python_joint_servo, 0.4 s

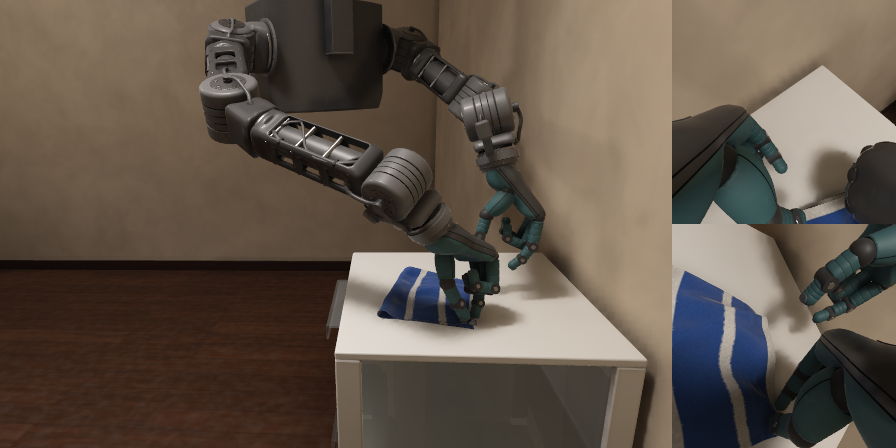R joints 65 22 -79 47 106 -49 -83, 686 -129 898, 26 -3 -97, 7 100 -1, 0, tips 15 37 124, 16 57 125, 6 44 68, -10 41 60. L joints 61 2 -64 56 37 -81 97, 651 -37 956, -10 -42 -90, -68 -63 37, 25, tips 15 -19 124, 15 -74 125, 6 -44 75, -10 -40 66. Torso joints 445. Base. Camera 1114 -579 1209, -84 46 -28, 49 87 -4
right.servo_j([1.132, 0.389, -1.378, 0.819, 1.844, -0.862, -1.446])
right.gripper.move(0.000)
right.move_thumb(0.015, 0.037, 0.124)
right.move_index(0.016, 0.057, 0.125)
right.move_middle(0.006, 0.044, 0.068)
right.move_ring(-0.010, 0.041, 0.060)
left.servo_j([1.066, 0.031, -1.119, 0.983, 0.643, -1.411, 1.700])
left.gripper.move(0.025)
left.move_thumb(0.015, -0.019, 0.124)
left.move_index(0.015, -0.074, 0.125)
left.move_middle(0.006, -0.044, 0.075)
left.move_ring(-0.010, -0.040, 0.066)
torso.move(0.445)
base.move(0.000, 0.000, 0.000)

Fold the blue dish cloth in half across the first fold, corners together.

right.gripper.move(0.015)
right.move_thumb(0.015, 0.026, 0.125)
right.move_index(0.015, 0.068, 0.125)
right.move_middle(0.006, 0.044, 0.070)
right.move_ring(-0.010, 0.040, 0.066)
left.gripper.move(0.024)
left.move_ring(-0.010, -0.041, 0.065)
